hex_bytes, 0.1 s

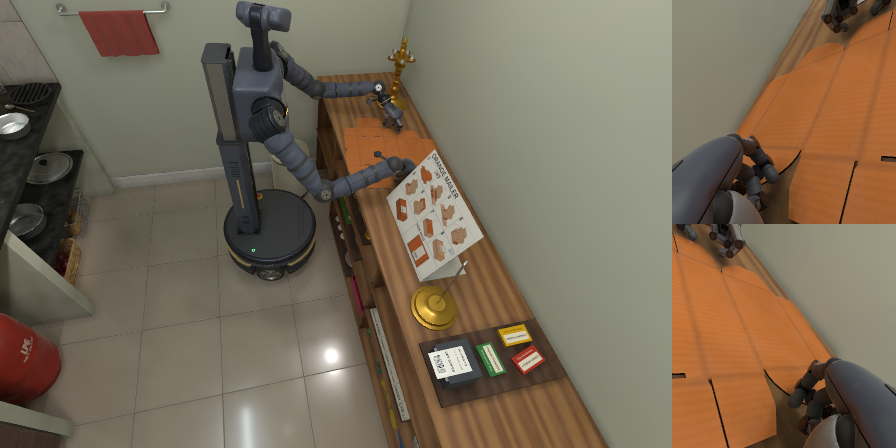R 395 1183 1181, 14 98 15, 66 -21 72, 28, tips 15 17 107, 16 76 107, 6 44 75, -10 40 66, -21 39 60. L 379 1184 1508, 15 98 -13, -72 20 66, 28, tips 14 -17 107, 16 -76 107, 6 -43 75, -10 -40 66, -21 -39 59. Base. Camera 1186, 6 80 60, 100 -7 0

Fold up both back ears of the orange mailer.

81F81A804800800800B418008008008008008008008008008008008008008008008207E88018127F97F9B00800800800800800800800800800800800800800800800800800800
